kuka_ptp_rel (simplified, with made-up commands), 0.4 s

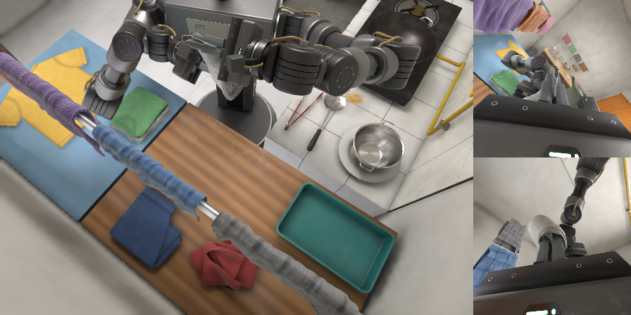R joints 83 7 -33 129 -60 -39 139, 426 98 1219, 39 90 17, -86 29 41, 4. L joints 127 38 -90 88 3 58 -13, 445 54 1319, -27 -95 -17, -77 11 63, 4. Torso joints 546. Base. Camera 841 224 1751, -37 -9 -93, -22 98 -1

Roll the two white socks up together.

R: GRIP(0.0)
L: PTP_REL {A1 0.39, A2 0.75, A3 -0.03, A4 0.96, A5 0.74, A6 -0.13, A7 -2.43}
L: GRIP(0.0)
